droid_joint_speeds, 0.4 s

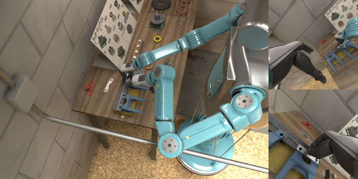R joints 42 0 -46 54 1 -54 46, 589 -51 930, 6 2 -100, 100 -1 6, 0, tips 15 39 124, 21 52 125, 4 54 125. L joints 67 38 -65 123 42 -97 70, 451 135 1170, 0 0 -100, -100 0 0, 96, tips 15 12 123, 21 -106 124, 4 -106 125. Torso joints 481. Base. Camera 284 709 2256, 16 -45 -88, -97 -24 -5

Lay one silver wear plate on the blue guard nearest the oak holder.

[0.00, -0.02, 0.02, 0.02, -0.07, -0.07, 0.09, 1.00, 0.000, 0.000, 0.000, 0.000, 0.000, 0.000, 0.000, 0.000, 0.000, 0.00, 0.00, 0.00, 0.00, 0.00, 0.00, 0.00, 0.00, 0.000, 0.000, 0.000, 0.000, 0.000, 0.000, 0.000, 0.000, 0.000, 0.000, 0.000, 0.000, 0.000]
